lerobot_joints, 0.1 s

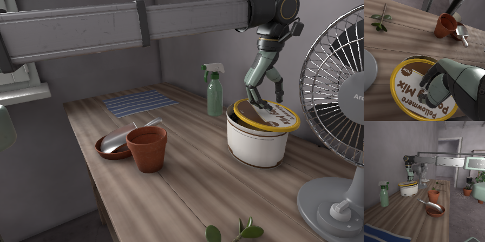R joints -36 92 209 206 3 -99 -159, 720 462 160, 48 13 -87, -84 -22 -50, 18, tips 13 31 123, 22 63 126, 3 64 126, -12 63 122. Torso joints 671. Camera 644 -182 390, -25 88 -41, 97 25 -6
{"j1.pos": -35.6, "j2.pos": 92.1, "j3.pos": 209.0, "j4.pos": 205.6, "j5.pos": 2.5, "j6.pos": -98.7, "j7.pos": -159.0, "grip.pos": 19, "thumb_x.pos": 13.2, "thumb_y.pos": 30.7, "thumb_z.pos": 123.2, "index_x.pos": 22.4, "index_y.pos": 62.9, "index_z.pos": 125.9, "middle_x.pos": 3.1, "middle_y.pos": 64.1, "middle_z.pos": 125.6, "ring_x.pos": -12.2, "ring_y.pos": 63.1, "ring_z.pos": 121.6, "t1.pos": 671.0}

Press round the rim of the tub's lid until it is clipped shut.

{"j1.pos": -36.4, "j2.pos": 91.8, "j3.pos": 225.7, "j4.pos": 222.3, "j5.pos": 2.6, "j6.pos": -98.3, "j7.pos": -158.3, "grip.pos": 21, "thumb_x.pos": 13.2, "thumb_y.pos": 29.2, "thumb_z.pos": 123.4, "index_x.pos": 22.5, "index_y.pos": 63.5, "index_z.pos": 126.1, "middle_x.pos": 4.1, "middle_y.pos": 63.9, "middle_z.pos": 125.6, "ring_x.pos": -12.2, "ring_y.pos": 63.1, "ring_z.pos": 121.7, "t1.pos": 671.0}
